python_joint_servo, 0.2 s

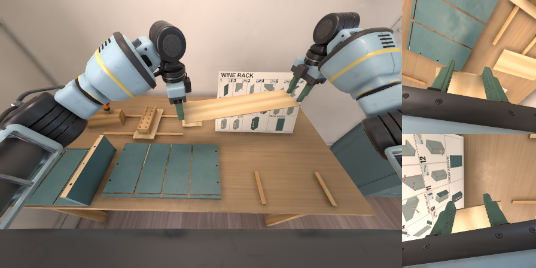R joints 106 31 -48 52 58 -113 -90, 643 -370 258, -1 -1 -100, -98 -21 1, 49. L joints 108 17 -66 82 80 -109 -16, 548 74 254, 0 -2 -100, 98 21 0, 50. Torso joints 419. Base. Head 0 50. Camera 184 0 563, 64 0 -77, 0 -100 0
right.servo_j([1.843, 0.539, -0.837, 0.915, 1.019, -1.973, -1.577])
right.gripper.move(0.049)
left.servo_j([1.878, 0.288, -1.151, 1.431, 1.389, -1.908, -0.274])
left.gripper.move(0.050)
torso.move(0.419)
base.move(0.000, 0.000, 0.000)
head.move(0.001, 0.873)

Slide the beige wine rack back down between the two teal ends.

right.servo_j([1.841, 0.526, -0.824, 0.917, 1.047, -1.979, -1.571])
right.gripper.move(0.050)
left.servo_j([1.873, 0.281, -1.138, 1.437, 1.392, -1.877, -0.270])
left.gripper.move(0.049)
base.move(0.006, 0.033, 0.051)
